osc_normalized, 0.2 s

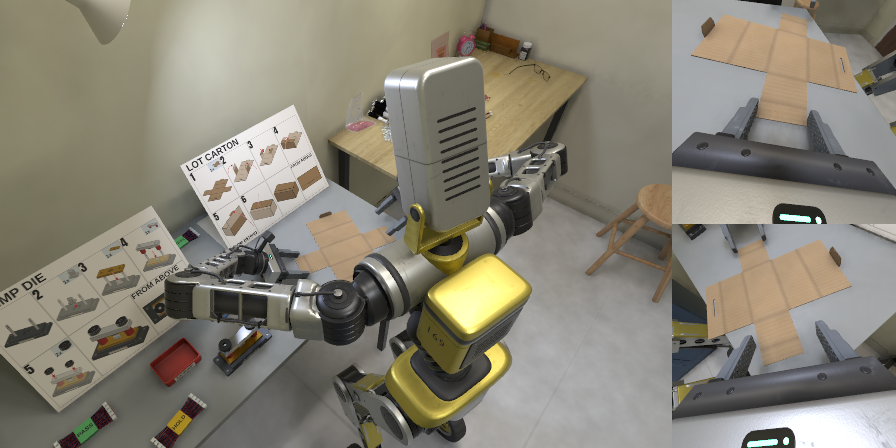R 377 -166 50, 21 73 -65, 96 -29 -3, 84. L 406 125 15, -14 -84 -52, -99 17 0, 69. Base. Camera -273 435 991, 57 -37 -74, -56 -83 -1

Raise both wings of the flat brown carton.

[-0.088, -0.039, -0.070, 0.161, -0.064, 0.131, -0.53, 0.000, 0.000, 0.000, 0.000, 0.000, 0.000, -0.01, 0.000, 0.000, 0.000]
